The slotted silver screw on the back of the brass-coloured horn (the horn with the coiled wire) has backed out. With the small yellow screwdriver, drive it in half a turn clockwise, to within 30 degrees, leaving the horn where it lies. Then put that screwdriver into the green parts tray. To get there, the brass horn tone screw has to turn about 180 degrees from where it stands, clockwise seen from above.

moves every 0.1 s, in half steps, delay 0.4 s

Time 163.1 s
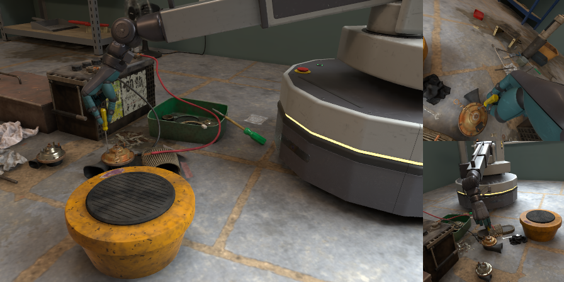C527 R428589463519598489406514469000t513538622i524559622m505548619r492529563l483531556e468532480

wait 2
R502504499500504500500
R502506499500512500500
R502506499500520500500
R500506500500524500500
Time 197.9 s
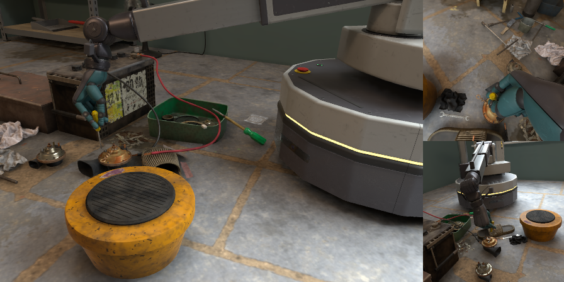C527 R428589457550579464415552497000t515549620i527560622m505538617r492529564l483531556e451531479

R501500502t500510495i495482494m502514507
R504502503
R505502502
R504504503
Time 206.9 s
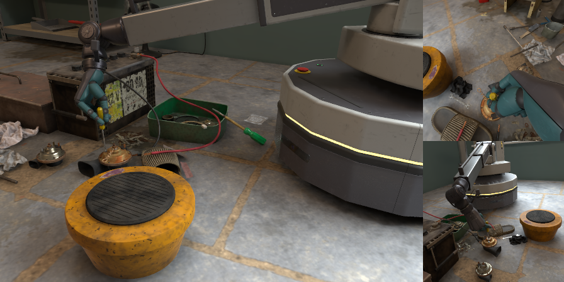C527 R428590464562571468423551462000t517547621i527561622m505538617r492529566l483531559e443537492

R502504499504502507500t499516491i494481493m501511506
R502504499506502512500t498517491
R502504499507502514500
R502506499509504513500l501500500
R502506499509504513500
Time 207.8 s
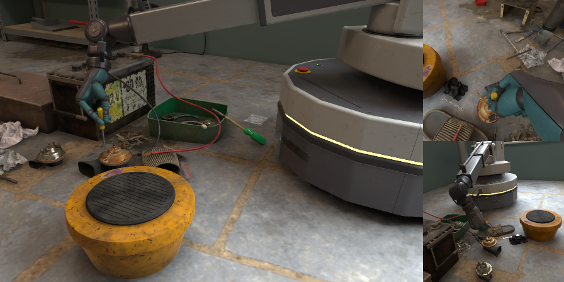C527 R428590464554578470417545466000t517548621i526560622m505538616r492529564l483531557e448535490

hold
R499506503502498504500
R499506503505496509500
R499506503506494512500
R501508502507494514500
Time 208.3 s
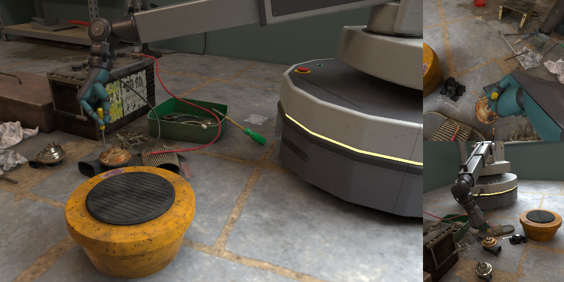C527 R429590464550582472415542469000t517548621i526560622m505539617r492529564l483531557e451534488

R501508502509494513500t497517490m501511505
R503506501509492513500
R500508500508494511500
hold
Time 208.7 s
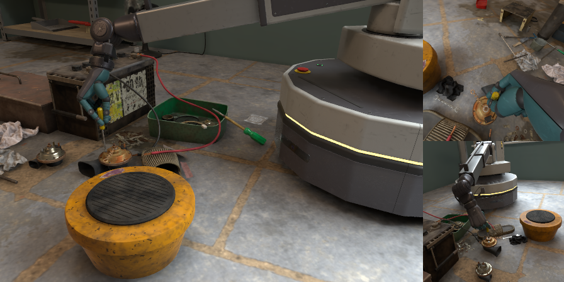C527 R428591464547585475414538467000t517548621i526560622m505539618r492529564l483531557e452534488

hold
hold
R499508503499500498500t497525485i493476491m501507505
R496510505497500495500t499530480i492474489m501504503
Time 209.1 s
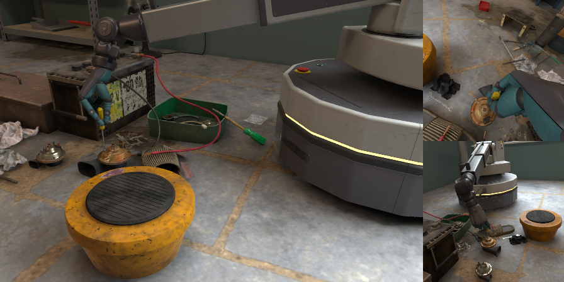C527 R428591464539590482412532465000t518548621i526560622m505539617r492529564l483531557e456533486

R496512505497500495500t499531479i492472488
R496512502m501505504
R498512501i490475489m501507504
hold
hold
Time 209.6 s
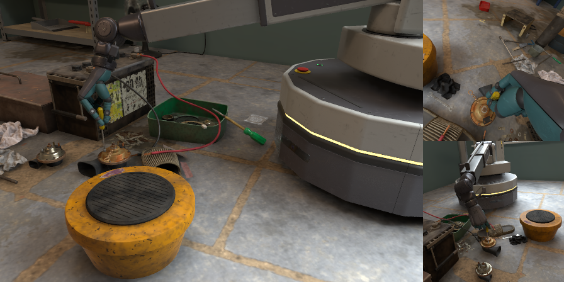C527 R428591465540590482412532465000t518547621i527560622m505539617r492529564l483531557e455533486

hold
R500514500501502502500
R502514499500516500500i490474488m501509505
R503514501500530500500t503529481i491478491m500497497
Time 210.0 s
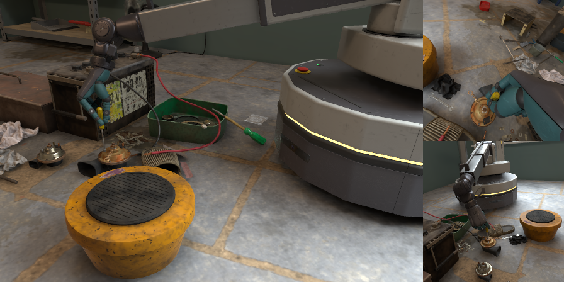C527 R427591465542589480413534464000t517547621i528558622m505538617r492529564l483531557e454533487

R503514501503536501500
R504514498503538501500
R503514496500538500500t503530481m500499500
R504514498500538500500
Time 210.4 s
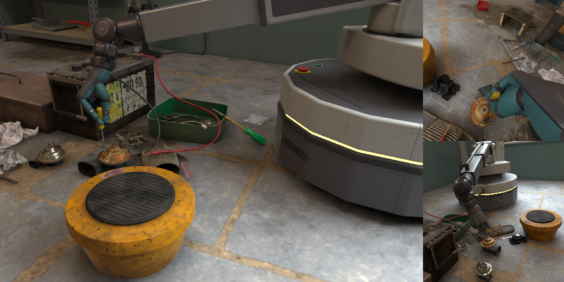C527 R427591465542589479412533466000t517547621i528558622m505538616r492529564l483531557e455533487

R502516499501534502500
R502516499501532502500
R502514499502530499500m500499499
R502514499502528499500
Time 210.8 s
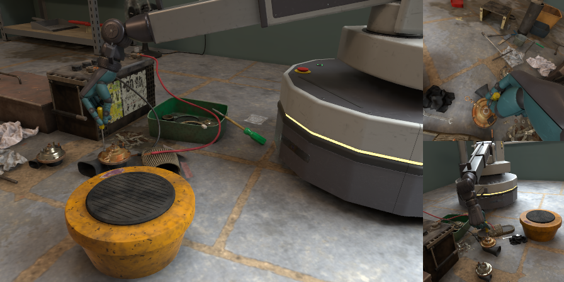C527 R428591464534588468406534493000t517546621i527557622m505536615r492529564l483531557e461533485

R502514499500518500500
hold
hold
R499514498503502501500
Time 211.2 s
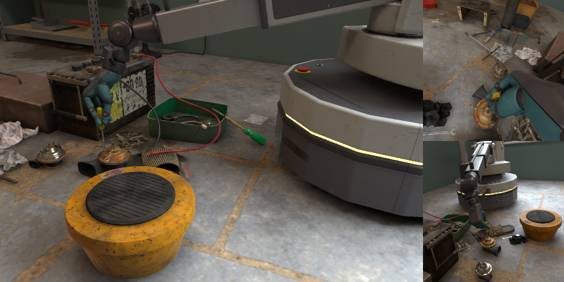C527 R428591464527589462407534513000t517546621i528556622m505536615r492529564l483531557e465533482

R499514498503510501500
R502514499500520500500
R504516498500524500500
R501514497500524500500
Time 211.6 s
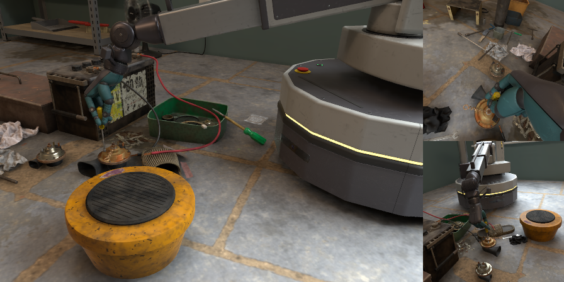C527 R428591464523588459408534522000t517547621i528556622m505536614r492529564l483531557e467533481

hold
R502514499502506499500
hold
hold
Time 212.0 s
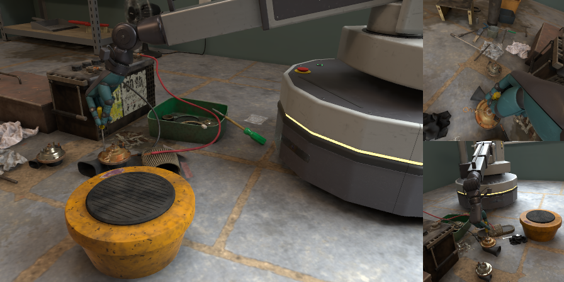C527 R427592464519589458411534530000t517548621i527555621m505535614r492529564l483531557e469534479

hold
R500514500500508500500
R500514500500520500500
R502514499500528500500
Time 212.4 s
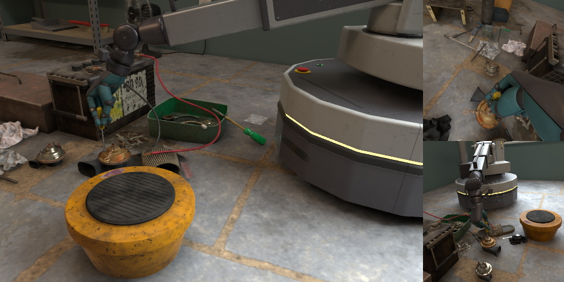C527 R427592463516589457413533537000t517547621i528555621m505535613r492529564l483531557e470533478

R502514499502530499500
R501512497501524497500
hold
R502512499500504500500
hold
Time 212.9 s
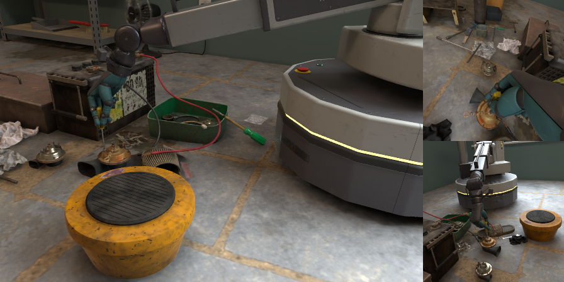C527 R427592463510589455418533546000t517548621i528555621m505534613r492529564l483531557e471534476

R500514500
R500514500
hold
hold
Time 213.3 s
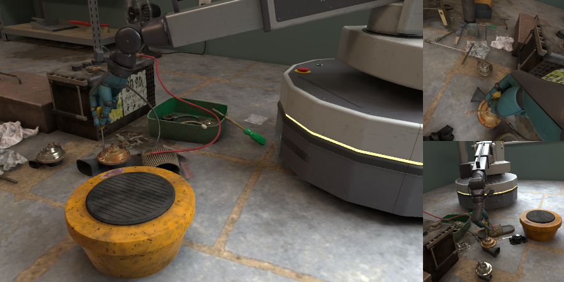C527 R427592463506589454423533555000t517548621i528555621m505534613r492529564l483531557e472533474

R500514500
R494514501500502491500
R489516501498502483500
R486518503497502481500
R488518502497502481500
R494518501498506488500
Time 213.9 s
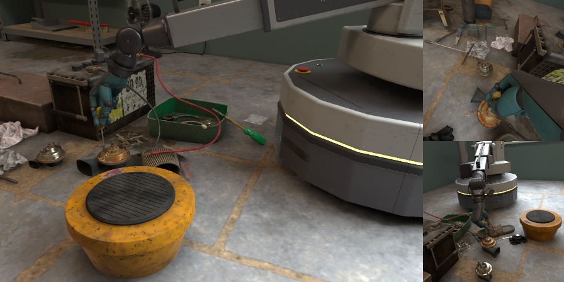C527 R427592463506589454423533555000t517548621i528555621m505534613r492529564l483531557e472534474

R500520500499512494500
R502518499501516497500
R504518498502518499500
R504518498502512499500
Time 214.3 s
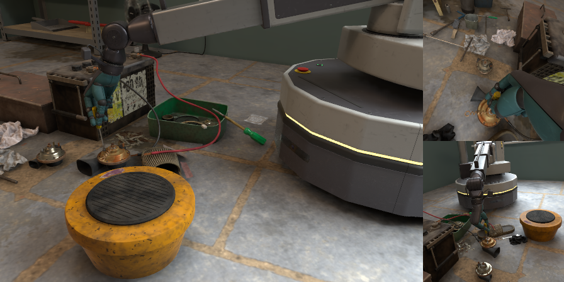C527 R424592463516587453428543555000t517548621i528555621m505534613r492529564l483531557e464532475

R502518499
hold
hold
R502518499501504497500
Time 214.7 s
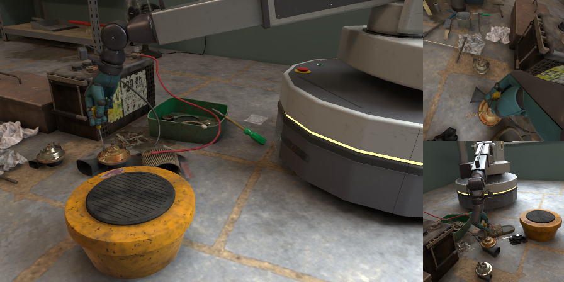C527 R424592463512587452434543562000t517548621i528555621m505534613r492529564l483531557e463532473

R502518499501512497500
R502520499502518499500
R504520498502522499500
R504518498502522499500
R504518498501514497500
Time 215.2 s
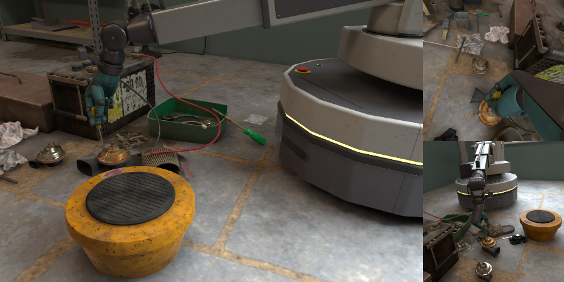C527 R424592463512587452435543563000t517548621i528555621m505534613r492529564l483531557e463532473

hold
hold
R502520499500504500500
R502518499502514499500
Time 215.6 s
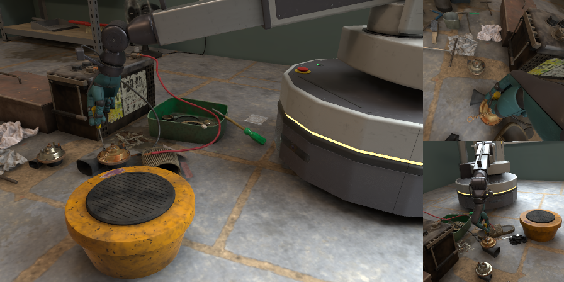C527 R424592463505588452444542571000t517548621i528555621m505534613r492529564l483531557e464532470

R502518499501526497500
R502520499501534497500
R504520500502538499500
R504520500502540499500
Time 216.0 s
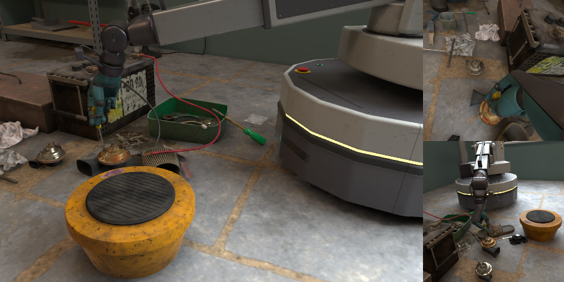C527 R424592463504588452446542572000t517548621i528555621m505534613r492529564l483531557e464532470

R504518498502540499500
R503520496502540499500
R503520496502540499500
R504520498504540498500
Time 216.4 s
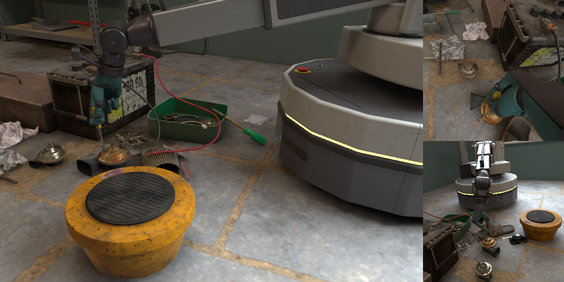C527 R423592463494588453462541583000t517548621i528555621m505534613r492529564l483531557e464532467

R502518499504540498500
R502520499502536499500
R502520499502532499500
R504520498501528497500
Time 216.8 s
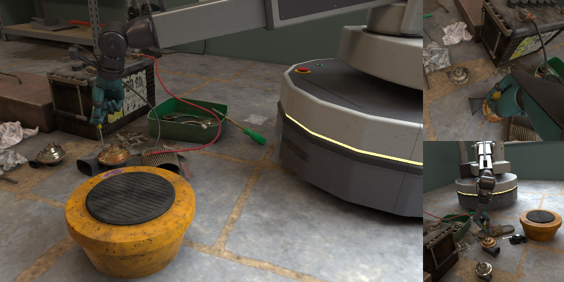C527 R423592463481589458486540591000t517548620i528555621m505534613r492529564l483531557e464532462

R501520497501522497500
hold
R501520497499506498500
hold
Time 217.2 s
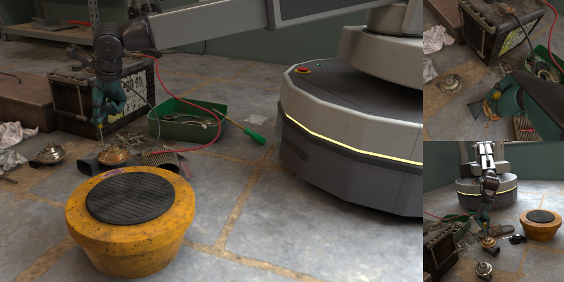C527 R423592464471589466509538592000t517548621i528555621m505534613r492529564l483531557e462532458

hold
R502520499502504499500
R502518499502514499500
R504520498502524499500
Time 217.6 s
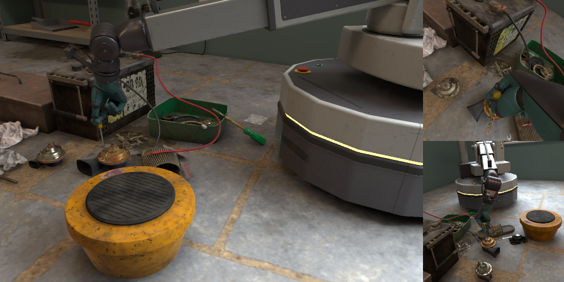C527 R423592464468590469518538591000t517548620i528555621m505534613r492529564l483531557e461532456

R501520497502534499500
R502520499502538499500
R502520499502540499500
R501518497502540499500
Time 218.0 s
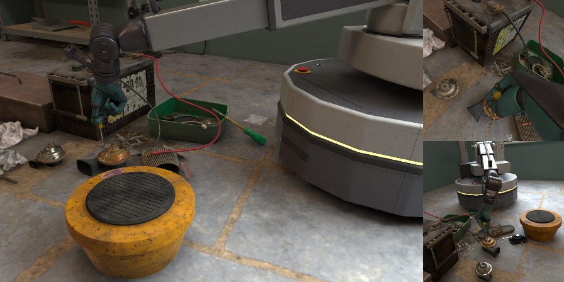C527 R423592464467590471521537590000t517548620i528555621m505534613r492529564l483531557e461532455

R501520497502540499500
R501520497503540501500
R501520497504540498500
R501520497504540498500
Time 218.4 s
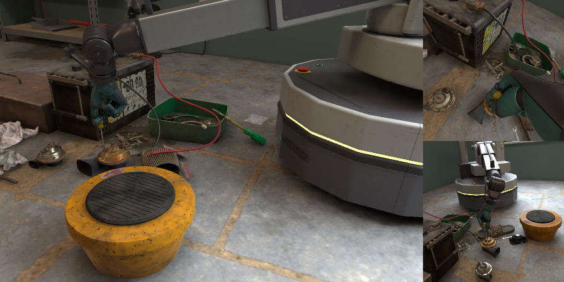C527 R423592464460590481542536583000t517548620i528555621m505534613r492529564l483531557e458533452

R499518498502538499500
R499520498502536499500
R499520498502532499500
R499518498502528499500
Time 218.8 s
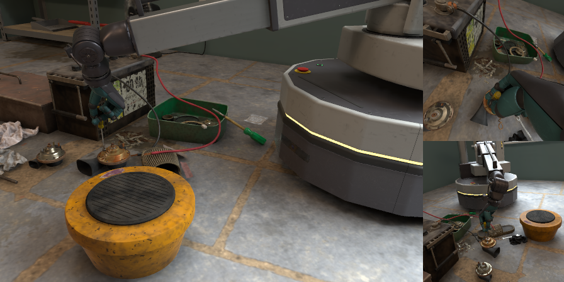C527 R423592464456590493561535571000t516548620i528555621m505534613r492529564l483531557e453533449

hold
hold
R500518500499504498500
hold
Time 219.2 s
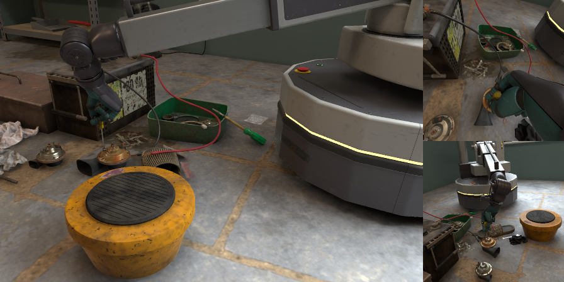C527 R423592464457590508578533552000t516548620i528555621m505534613r492529564l483531557e448534447

hold
R501518502500500500500
R503518501501492502500
R504518500500484504500
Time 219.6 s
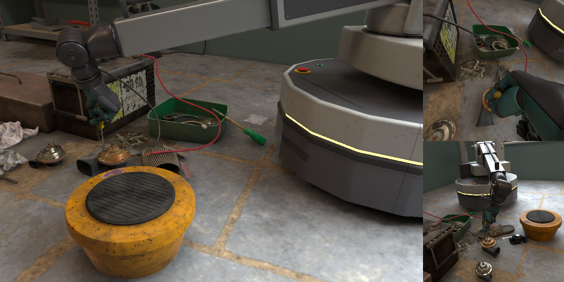C527 R422592464457590511582533547000t516548620i528555621m505534613r492529564l483531557e446534446

R506516499501480506500
R506516499500482504500
R504516500499490503500
hold
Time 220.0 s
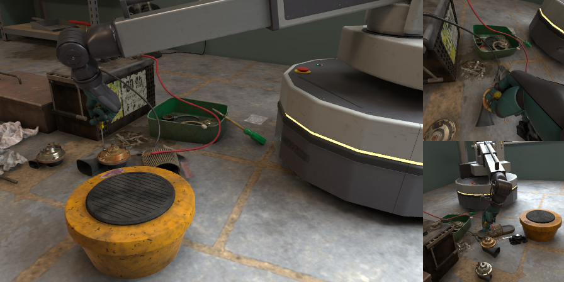C527 R422592464457590511581533548000t516548620i528555621m505534613r492529564l483531557e447534446

hold
hold
R500514500t502523488i492484494m500504504r499500498
R500510500500498500500t501518491i493486495m500506505
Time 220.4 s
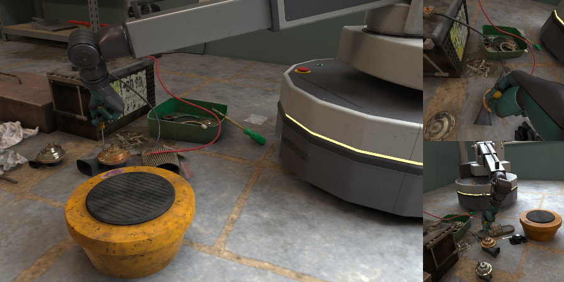C527 R423592464452588505572536559000t517548620i528555621m505534613r492529564l483531557e453534446

R500508500499496498500t501514493i494487495m500508505
R500508500497496499500t500512494i495487495m500508505
R500506500498496501500t500510495i494488496m500509505r500500499
R500506500500498500500t499508496i494489496m501509506
Rt499507497i494489497
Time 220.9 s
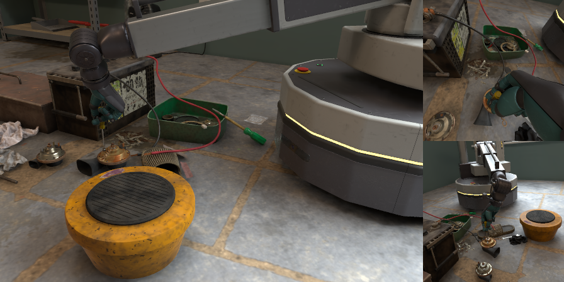C527 R424592464452588505571536560000t517548621i527557622m505534614r492529564l483531557e453534446

Rt499506497m501509506
hold
R500504500t498506498i495488497m502510507
R500500500
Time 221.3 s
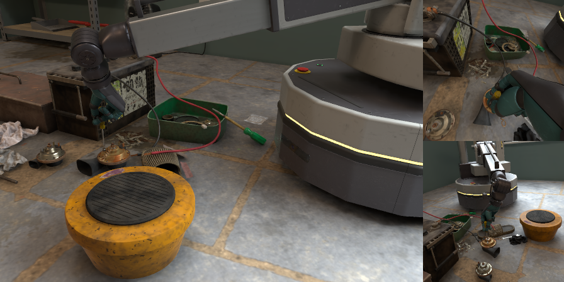C527 R424591464452588503570536562000t517548621i528558622m505535614r492529564l483531557e454533447

R500496500l501500501
R499490498t498505497m501509505r499500500
R500486500t498502498i495490497m501510505r499500501l501500503
R500486500r499500502l501500504
R500490500t499503499r500500502
